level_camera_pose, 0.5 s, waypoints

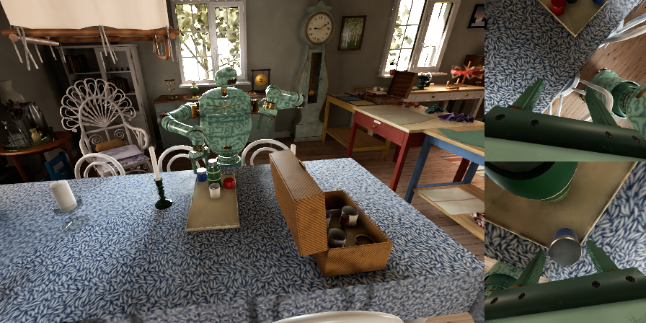R -253 608 1151, 0 100 0, -70 0 -72, 74. L 109 428 1306, -28 94 -20, -57 0 82, 76. Base. Camera 683, -1 44 90, 100 3 0
R437652538500600500430500428074 L527607577472594480443500582076 B500500500

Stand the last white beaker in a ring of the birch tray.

R436656538500600500430500428074
